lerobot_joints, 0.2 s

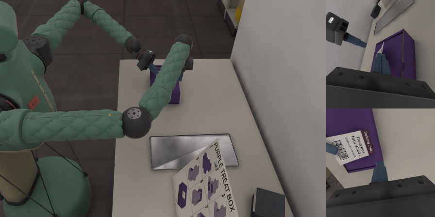R joints 94 0 -84 74 92 -96 -22, 786 272 150, 0 0 -100, 99 11 0, 0. L joints 89 87 -97 131 78 -14 -61, 665 329 128, 68 -64 -35, -49 -5 -87, 0. Torso joints 520. Base. Camera 727 -914 1103, -1 71 -71, 100 6 5
{"right_j1.pos": 93.7, "right_j2.pos": -0.5, "right_j3.pos": -84.3, "right_j4.pos": 73.9, "right_j5.pos": 91.6, "right_j6.pos": -96.1, "right_j7.pos": -21.6, "right_grip.pos": 0, "left_j1.pos": 89.1, "left_j2.pos": 86.9, "left_j3.pos": -97.3, "left_j4.pos": 131.3, "left_j5.pos": 77.8, "left_j6.pos": -14.4, "left_j7.pos": -61.2, "left_grip.pos": 0, "t1.pos": 519.9, "forward.pos": 0.0, "left.pos": 0.0, "turn_left.pos": 0.0}

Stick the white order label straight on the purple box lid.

{"right_j1.pos": 93.3, "right_j2.pos": -4.3, "right_j3.pos": -85.3, "right_j4.pos": 72.7, "right_j5.pos": 91.5, "right_j6.pos": -94.8, "right_j7.pos": -18.5, "right_grip.pos": 0, "left_j1.pos": 88.3, "left_j2.pos": 87.1, "left_j3.pos": -97.7, "left_j4.pos": 131.6, "left_j5.pos": 76.0, "left_j6.pos": -13.6, "left_j7.pos": -60.3, "left_grip.pos": 0, "t1.pos": 518.5, "forward.pos": 0.0, "left.pos": -0.1, "turn_left.pos": 0.0}
